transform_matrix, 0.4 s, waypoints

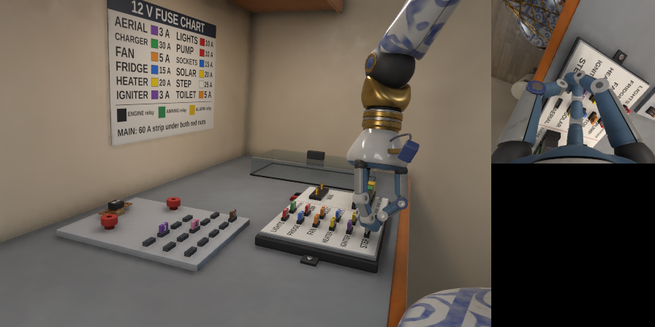R 333 -117 49, -6 21 -98, 97 26 0, 5, tips 0 -7 143, 9 -11 142, 11 2 138. Base. Camera 145 435 254, 61 -76 -21, -77 -63 5
matrix: -0.249 0.967 -0.057 0.333 0.943 0.255 0.214 -0.117 0.222 -0.001 -0.975 0.049; gripper: 0.005; thumb: 0.000 -0.007 0.143; index: 0.009 -0.011 0.142; middle: 0.011 0.002 0.138
base: 0.000 0.000 0.000

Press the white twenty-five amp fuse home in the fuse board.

matrix: -0.249 0.967 -0.056 0.334 0.943 0.255 0.214 -0.117 0.221 0.000 -0.975 0.049; gripper: 0.004; thumb: 0.000 -0.015 0.147; index: 0.003 0.002 0.146; middle: -0.003 0.002 0.147
